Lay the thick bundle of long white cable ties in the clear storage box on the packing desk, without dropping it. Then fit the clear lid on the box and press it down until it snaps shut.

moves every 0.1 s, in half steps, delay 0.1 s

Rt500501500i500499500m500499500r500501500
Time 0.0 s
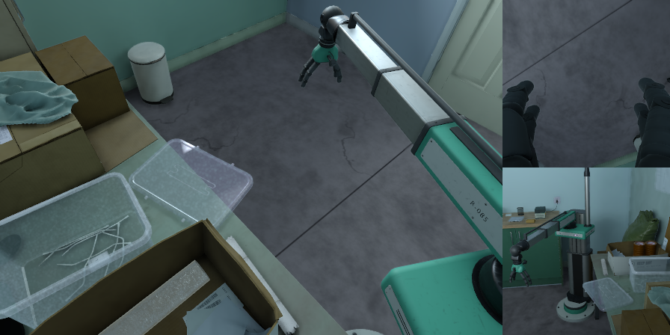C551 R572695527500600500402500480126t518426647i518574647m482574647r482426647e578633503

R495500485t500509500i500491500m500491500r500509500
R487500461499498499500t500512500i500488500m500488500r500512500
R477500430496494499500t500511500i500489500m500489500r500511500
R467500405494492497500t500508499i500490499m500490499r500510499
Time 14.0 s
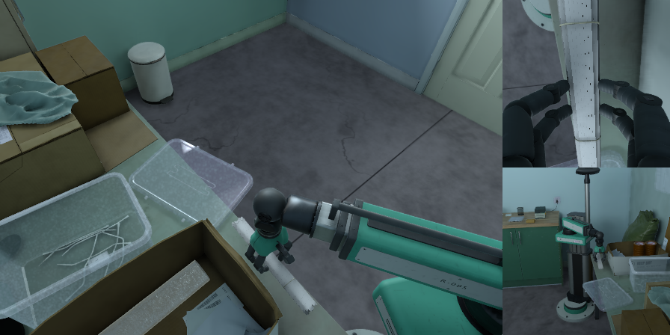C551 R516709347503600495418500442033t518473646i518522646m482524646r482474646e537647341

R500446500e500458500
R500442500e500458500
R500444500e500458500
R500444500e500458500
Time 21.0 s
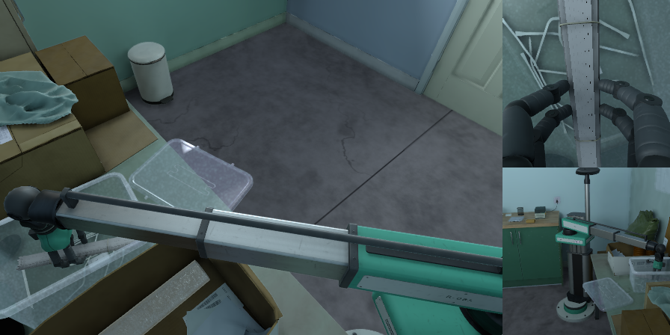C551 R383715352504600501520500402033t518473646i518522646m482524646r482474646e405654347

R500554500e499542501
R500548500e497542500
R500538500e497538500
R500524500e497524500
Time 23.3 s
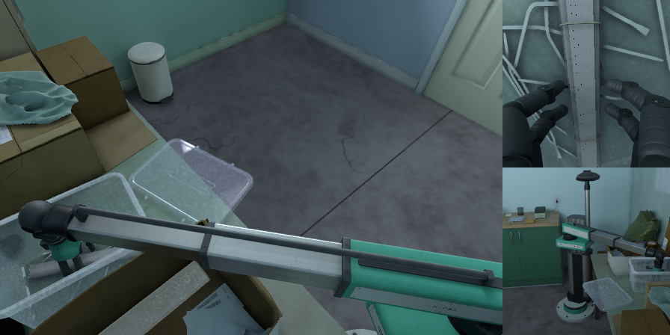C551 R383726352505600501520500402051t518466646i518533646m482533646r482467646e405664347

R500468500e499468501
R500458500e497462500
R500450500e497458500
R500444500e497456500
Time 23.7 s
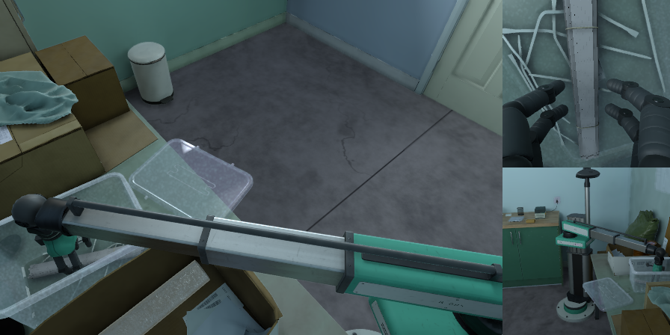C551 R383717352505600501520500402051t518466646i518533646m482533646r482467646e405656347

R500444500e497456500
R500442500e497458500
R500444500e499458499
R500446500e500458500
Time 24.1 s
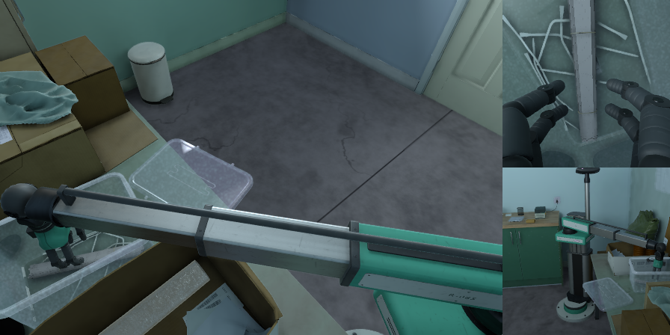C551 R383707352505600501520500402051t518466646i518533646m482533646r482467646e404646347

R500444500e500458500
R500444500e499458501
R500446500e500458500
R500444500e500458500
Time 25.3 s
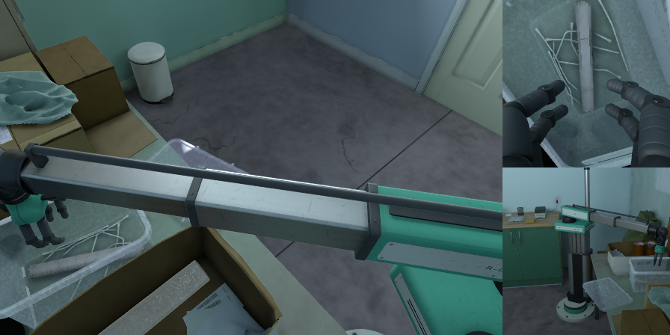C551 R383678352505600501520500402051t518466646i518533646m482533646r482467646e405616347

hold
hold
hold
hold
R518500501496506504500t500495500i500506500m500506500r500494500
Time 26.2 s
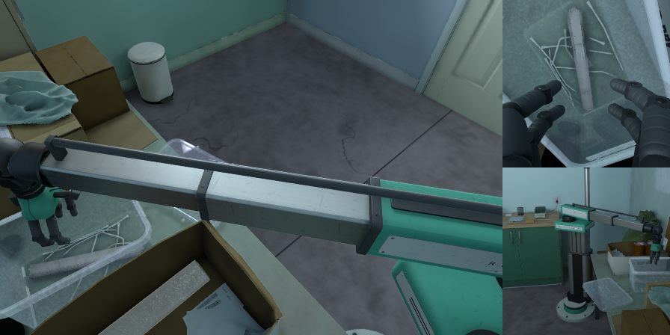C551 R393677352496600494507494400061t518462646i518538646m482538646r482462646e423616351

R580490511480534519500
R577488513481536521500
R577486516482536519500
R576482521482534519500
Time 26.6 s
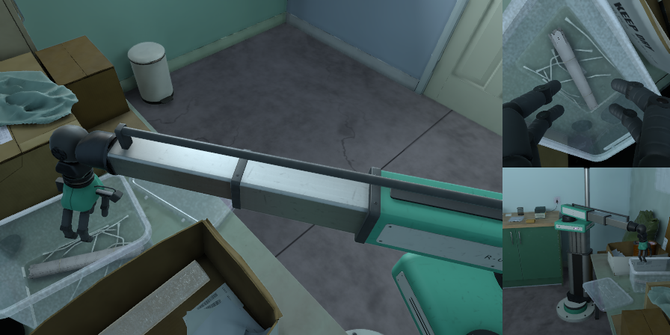C551 R410675354478596483482479404061t518462646i518539646m482538646r482461646e451616358

R575480525481534521500
R574478529481534521500
R574478532482534519500
R575474536481534518500
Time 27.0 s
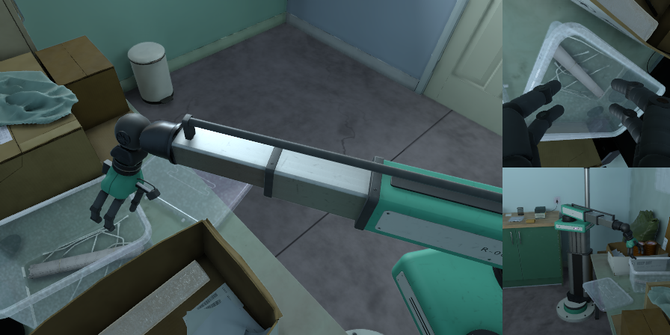C551 R426670360458588478462461416061t518462646i518539646m482539646r482461646e478616365

R578472542481534518500
R579470547482534519500
R579468550482534519500
R582468553482534519500
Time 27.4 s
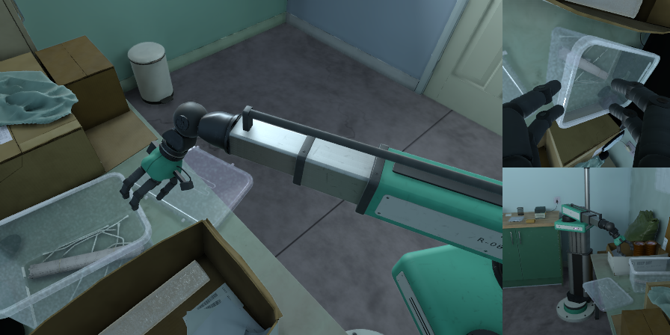C551 R443663369440577479449443435061t518462646i518539646m482539646r482461646e505616372

R583468557482534519500
R586466560482536519500
R588466564482536519500
R589466565482534519500
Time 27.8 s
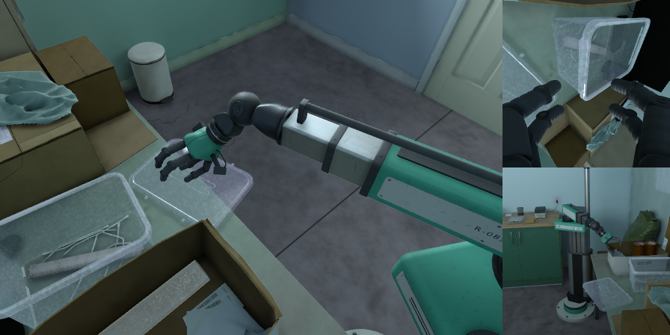C551 R461656383425565488444428459061t518462646i518539646m482539646r482461646e532616377

R591468567484532518500
R592470568484532518500
R589470568484530518500
R589472568485530516500
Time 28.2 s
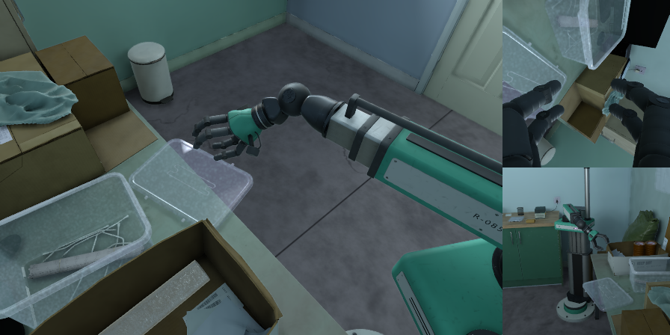C551 R482648398415553500448416483061t518462646i518539646m482539646r482461646e555616382

R589474565487528515500
R578478557488524513500
R563482547489520512500
R547486535492516509500
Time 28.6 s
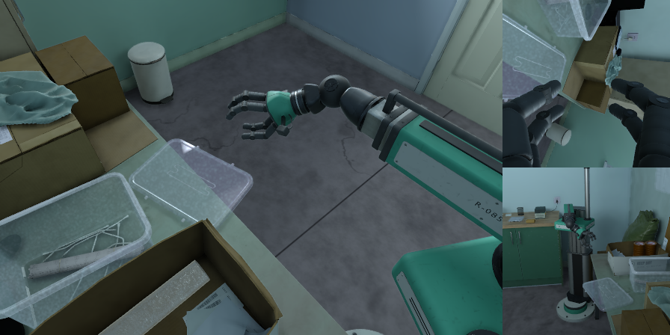C551 R500642412411543512456410502061t518462646i518539646m482539646r482461646e572616386

R534492523496512504500
R518496513499506501500
hold
hold
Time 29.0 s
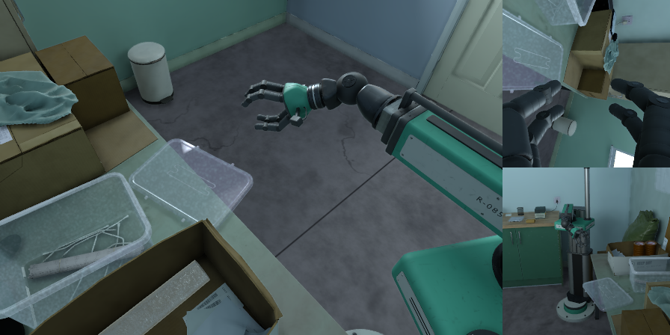C551 R506641417410541517460409507061t518462646i518539646m482539646r482461646e576616386

hold
R500502500
R500506500e500506500
R500514500e500514500
R500522500e500522500
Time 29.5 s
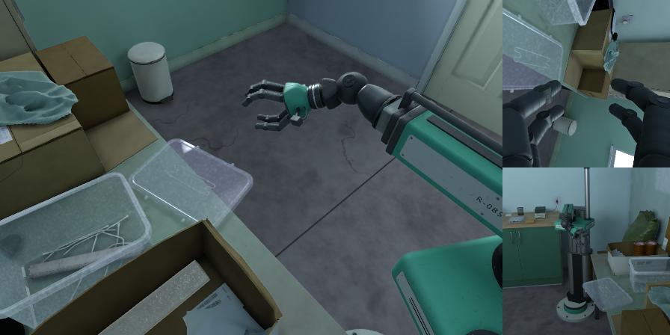C551 R506642417410541517460409507061t518462646i518539646m482539646r482461646e576617386

R500528500e500530500
R500536500e500536500
R500542500e500540500
R500548500e499542501
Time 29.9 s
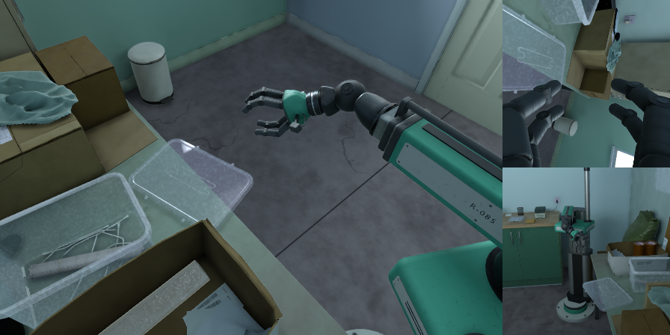C551 R506649417410541517460409507061t518462646i518539646m482539646r482461646e576625386

R500552500e497542500
R500552500e497542500
R500550500e499542501
R500550500e499542501
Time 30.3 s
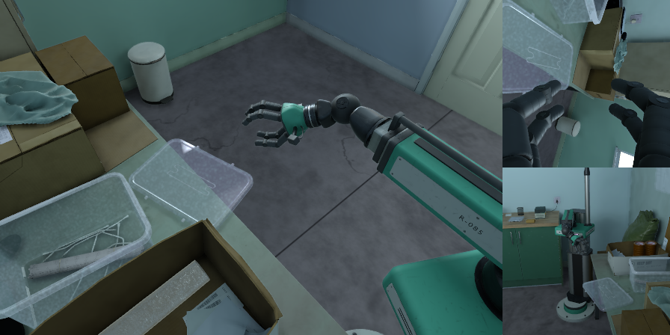C551 R506659417411542517459409508061t518462646i518539646m482539646r482461646e576635386

R500550500e499542501
R500548500e500542500
R500548500e500542500
R500548500e500542500
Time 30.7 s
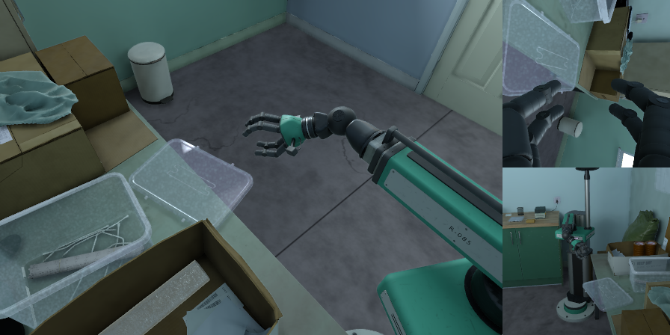C551 R506669417411542517458409508061t518462646i518539646m482539646r482461646e575645386

R500548500e500542500
R500548500e500542500
R500550500e500542500
R500550500e500542500
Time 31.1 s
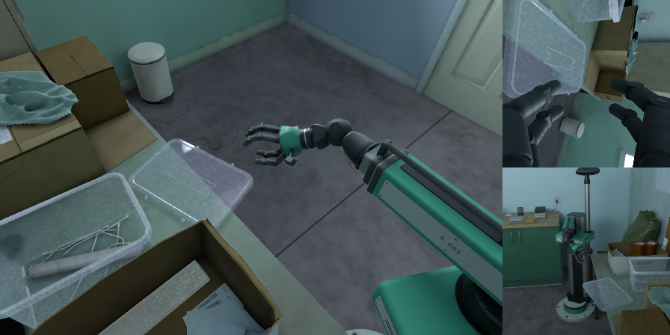C551 R506679417411542517458409508061t518462646i518539646m482539646r482461646e575655386

R500550500e500542500
R500546500e500542500
R500546500e500542500
R500548500e500542500
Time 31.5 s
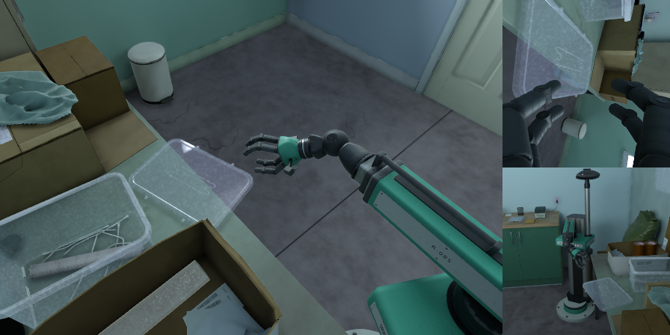C551 R506689417411542517458409508061t518462646i518539646m482539646r482461646e576665386

R500548500e500542500
R500548500e500542500
R500550500e500542500
R500548500e500542500
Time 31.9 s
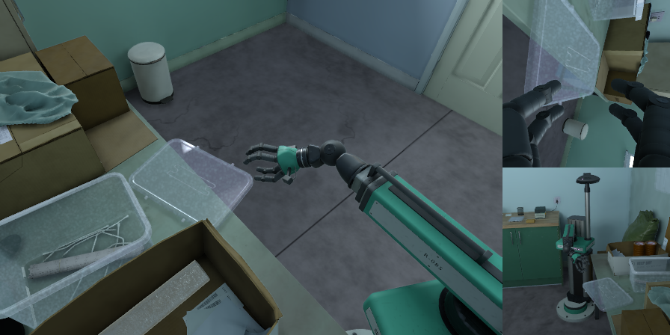C551 R506699417411542517458409508061t518462646i518539646m482539646r482461646e575675386

R500548500e500542500
R500550500e500542500
R500550500e500542500
R500546500e500542500
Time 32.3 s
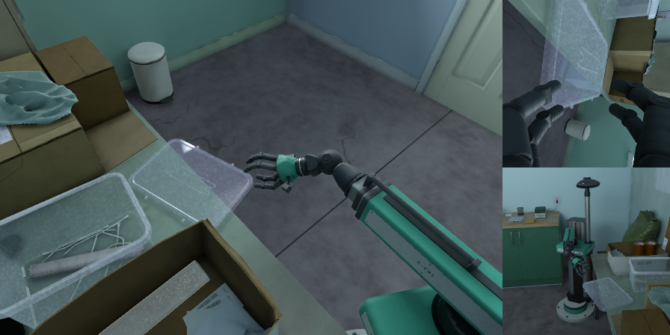C551 R506710417411543517458410508061t518462646i518539646m482539646r482461646e575685386

R500546500e500542500
R500548500e500542500
R500548500e500542500
R500546500e500542500
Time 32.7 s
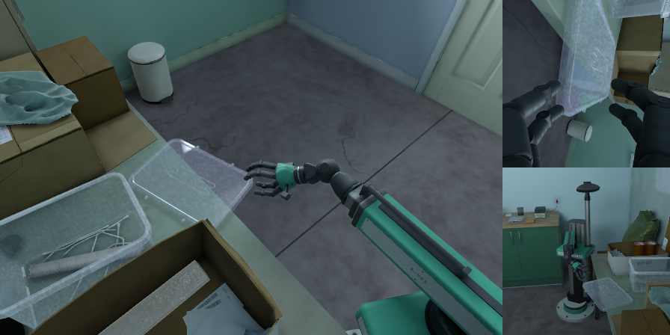C551 R506719417411542517458409508061t518462646i518539646m482539646r482461646e576695386

R500540500e501542499
R500532500e503538500
R500524500e500526500
R500516500e500516500
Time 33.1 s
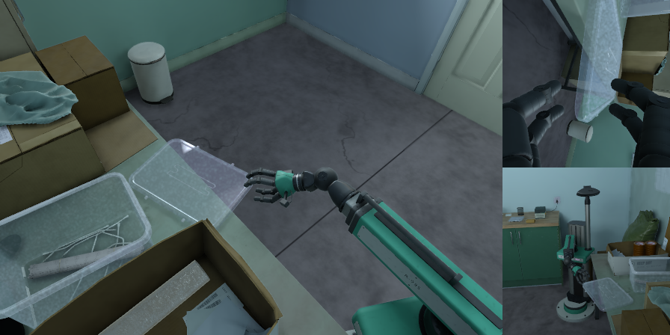C551 R506727417410541517460409507061t518462646i518539646m482539646r482461646e576703386

R500508500e500508500
hold
hold
R487500502t500505500i500495500m500495500r500505500
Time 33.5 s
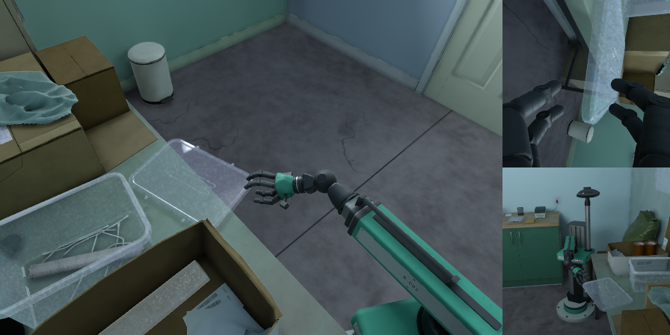C551 R506729417410541517460409507061t518462646i518539646m482539646r482461646e576704386

R473500505
R464500507i500495500m500495500
R462500506t500504500i500495500m500495500r500505500
R468500506t500504500i500495500m500495500r500505500
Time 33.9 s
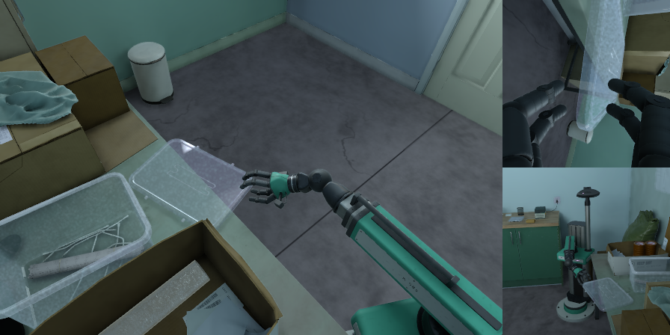C551 R500729418410541517460409507052t518466646i518534646m482534646r482466646e569704388

R478498504t500504500i500495500m500495500
R489498501t500504500i500495500m500495500r500504500
Rt500504500i500495500m500495500r500504500
R500500500t500504500i500495500m500495500r500504500
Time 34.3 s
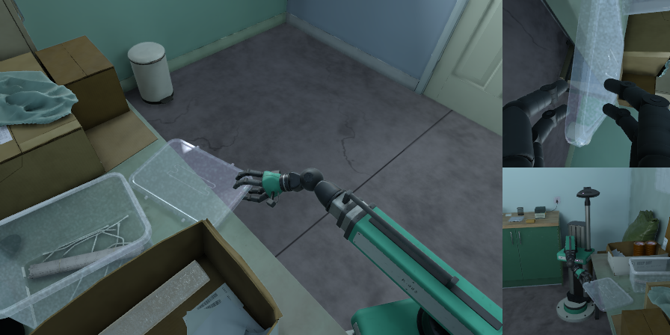C551 R496729419410541517460409507042t518471646i518529647m482528646r482471646e567704389

Rt500504500i500495500m500495500r500504500
Rt500504500i500495500m500495500r500504500
Rt500504500i500495500m500495500r500504500
Rt500504500i500495500m500495500r500504500
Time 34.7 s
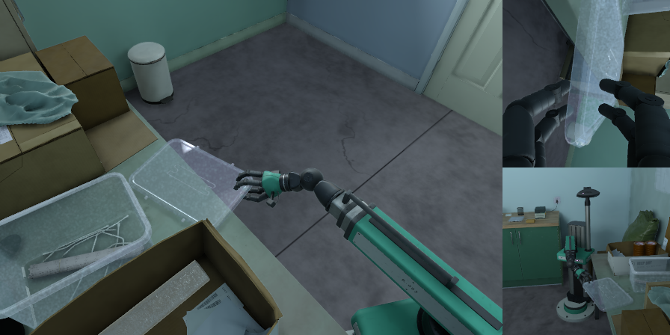C551 R496729419410541517460409507031t518476646i518523647m482523646r482475646e567704389

Rt500504500i500495500m500495500r500504500
Rt500504500i500495500m500495500r500504500
Rt500504500i500495500m500495500r500504500
Rt500504500i500495500m500495500r500504500
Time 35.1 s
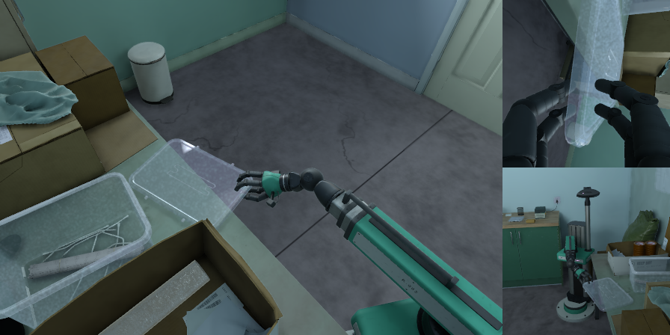C551 R496729419410541517460409507020t518481646i518517647m482517646r482480646e567704389

Rt500504500i500495500m500495500r500504500
Rt500499500i500495500m500495500r500504500
Ri500499500m500501500r500504500
Rt500499500m500501500r500504501
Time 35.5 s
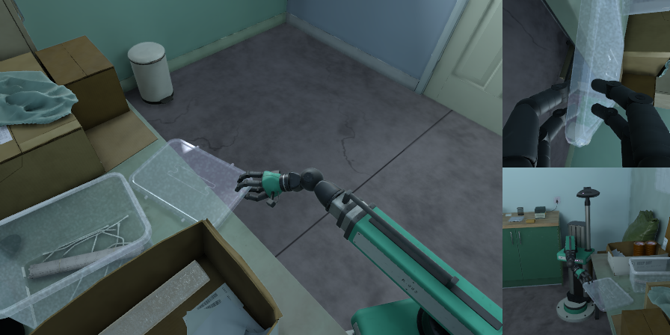C551 R496729419410541517460409507016t518482647i518513647m482513647r482484646e567704389

Ri500501500r500504501
Rr500505500
Rr500506500
Rr500506500
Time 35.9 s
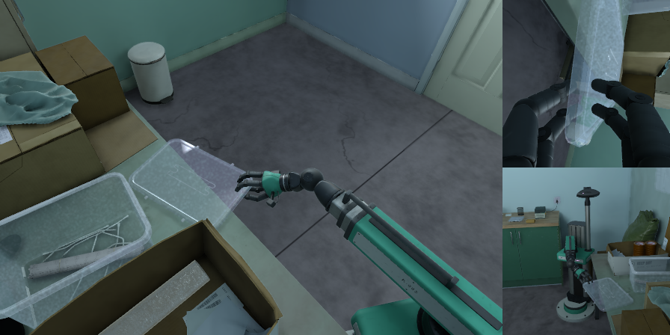C551 R496729419410541517460409507017t518481647i518514647m482515647r482489647e567704389

R500498500499500501500t500501500i500497499m500497499r500502499
R497492500499502504500t500510497i500484494m500485494r500513493
R494486500500502508500t500518492i500472486m500473486r500524485
R492476500502500513500t500523489i500467481m500467481r500530481
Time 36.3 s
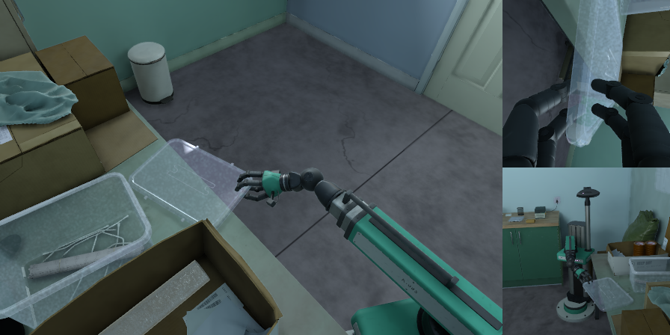C551 R495727419409539517462408508012t518484646i518512646m482512646r482494645e567704389

R487468502502500518500r500528483
R486460501502502521500t500518492m500472484r500528483
R486452501501502525500t500515493m500472483r500528482
R487448502503500527500t500512495i500470482m500471483r500529482
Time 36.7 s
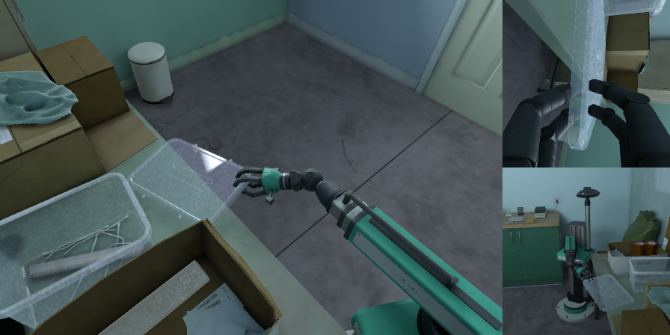C551 R493719419405524519477403507001t518492643i518509645m482509645r482495644e567704388

R492448503503500527500t500510495m500470482
R494446503501502528500
R497444500501502528500i500473483m500469481r500526484
R500442500503502530500
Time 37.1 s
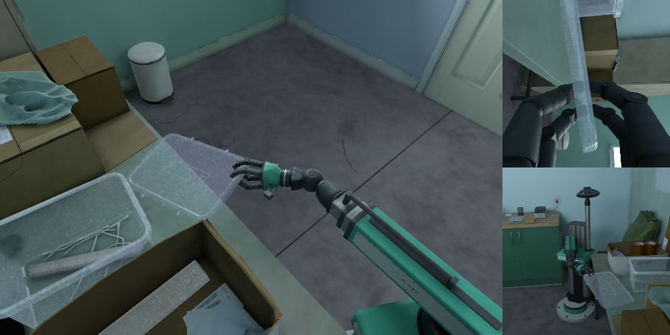C551 R491706420402504520497400506000t518493642i518507645m482510646r482496643e567704388

R503442500503502530500t500509496i500473482m500468479r500524486
R504450501503500524500
R506458500502500521500
R506466500501500517500
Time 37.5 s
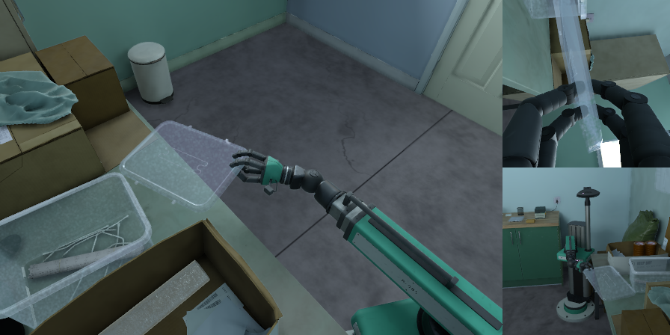C551 R491695420403485520516401504000t518493642i518507645m482510646r482496643e567704388

R504476498501500511500
R501486501502502507500t500508497i500472482m500467478
hold
R500498500
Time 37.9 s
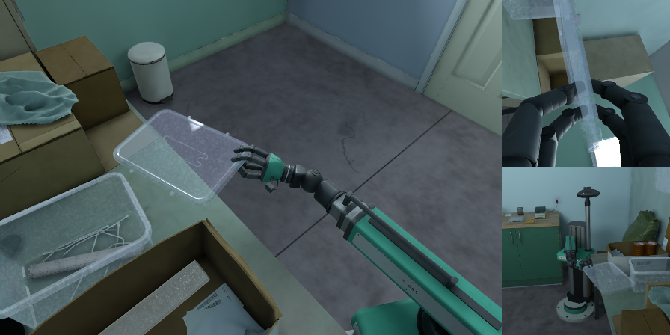C551 R492690420405478521523403503000t518493642i518507645m482510646r482496643e567704387

hold
hold
R500492500e500494503
R500478500e500480503
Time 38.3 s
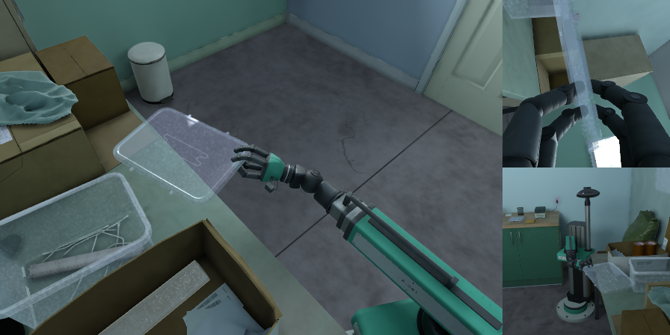C551 R492690420405478521523403503000t518493642i518507645m482510646r482496643e567703387

R500464500e501466501
R500454500t501508497i500472481m500466477r500523487e499460501
R500444500e499456501
R500442500e499456501
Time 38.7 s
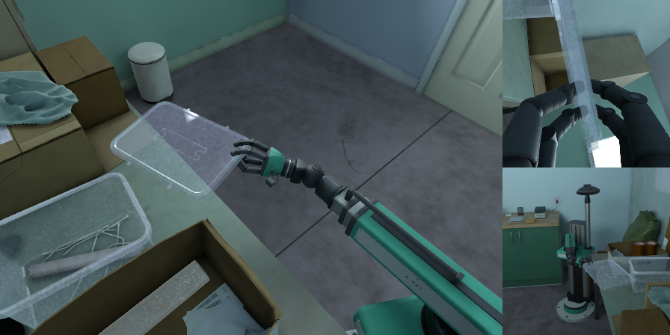C551 R492681420405477521524403503000t518493642i518507645m482510646r482496643e567695387

R500448500e499458501
R500450500e500458500
R500450500e500458500
R500450500e500458500
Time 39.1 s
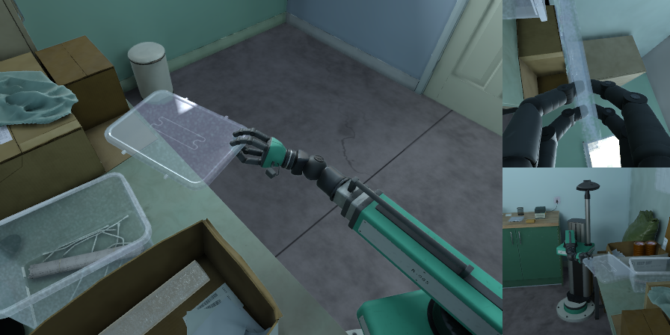C551 R492670420405477521524403503000t518492643i518507645m482510646r482496643e566685387

R500450500e500458500
R500450500t500507498m500466476e500458500
R500450500e500458500
R500456500e501458501
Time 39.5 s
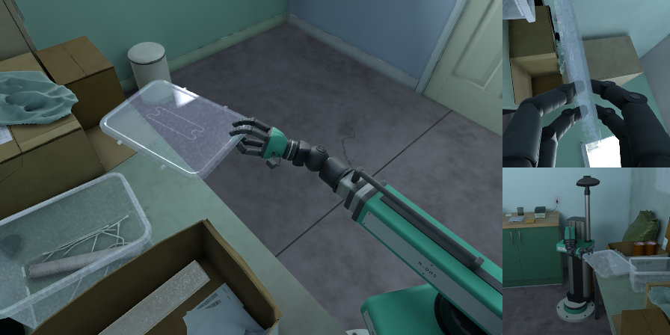C551 R492660420405477521524403503000t518492643i518507645m482510646r482496643e566675387

R500466500e503462500
Re501480501
hold
R500500500
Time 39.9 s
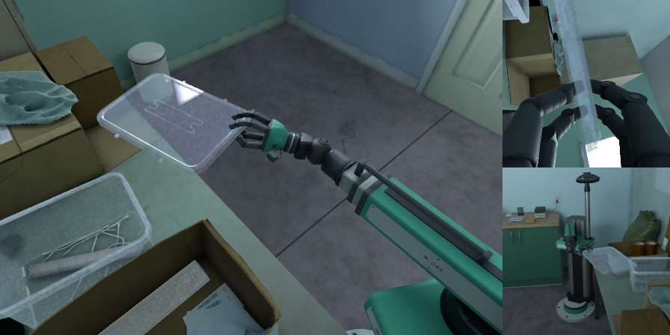C551 R492656420405478521523403503000t518492643i518507645m482510646r482496643e567670387

hold
Rm500466475r500523488
hold
R496498499499496501500
R488498495499492501500
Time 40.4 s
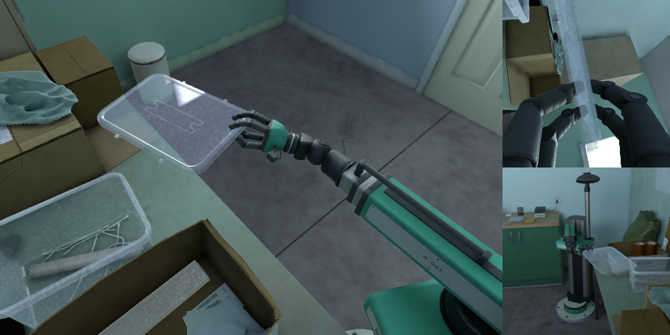C551 R492656420405478521523403503000t518492643i518507645m482510646r482496644e566670388

R478498494501486501500
R470498491501482501500
R461498489500476500500
R453498484500472500500
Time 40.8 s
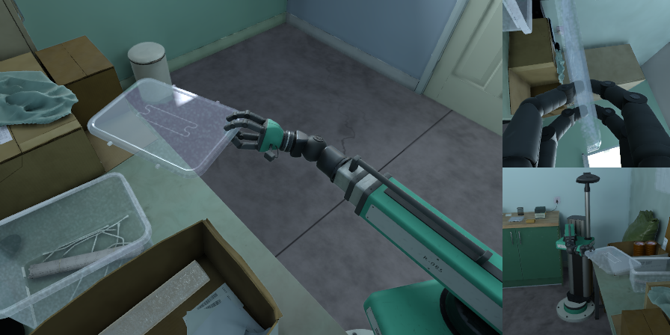C551 R487656418403478510523403506000t518492643i518507645m482510646r482496644e561670393

R447500484500470500500
R444500484500468500500
R443500483500468500500t500506498i500472480m500465474r500523488
R443500483500470500500
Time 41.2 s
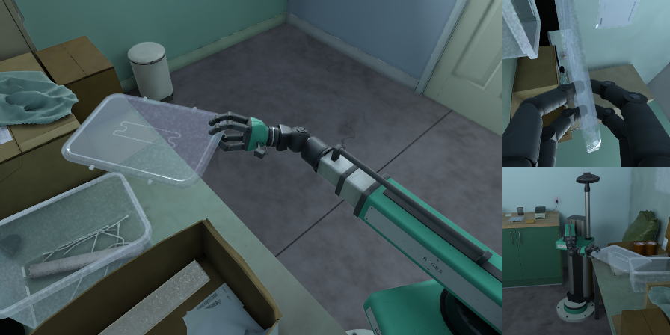C551 R475656413403478487520403511000t518492643i518507645m482510646r482496644e549670403

R441500481500470500500
R440500483500470500500
R437502480500470500500
R437504480500470497500
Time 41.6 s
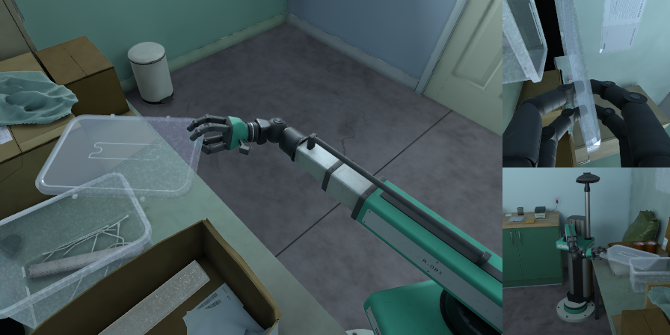C551 R461657408409479465516403516000t518492643i518506645m482510646r482496644e532670413

R434504480500468497500
R433504479500468497500
R430506479501470496500
R428508478500470494500
